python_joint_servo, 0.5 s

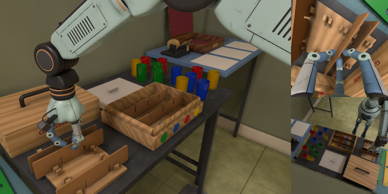R joints -20 53 66 -3 54 19, 587 215 72, 0 0 -100, 100 4 0, 21, tips 0 -19 146, 15 10 146, -16 9 146. Torso joints 289. Base. Camera 90 420 482, 63 -63 -46, -70 -72 3
arm.servo_j([-0.340, 0.921, 1.154, -0.048, 0.950, 0.324])
arm.gripper.move(0.021)
arm.move_thumb(0.000, -0.019, 0.146)
arm.move_index(0.015, 0.010, 0.146)
arm.move_middle(-0.016, 0.009, 0.146)
torso.move(0.289)
base.move(0.000, 0.000, 0.000)

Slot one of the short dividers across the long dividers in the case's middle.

arm.servo_j([-0.340, 0.928, 1.154, -0.048, 0.942, 0.324])
arm.gripper.move(0.004)
arm.move_thumb(0.000, -0.009, 0.146)
arm.move_index(0.010, 0.006, 0.146)
arm.move_middle(-0.008, 0.005, 0.146)
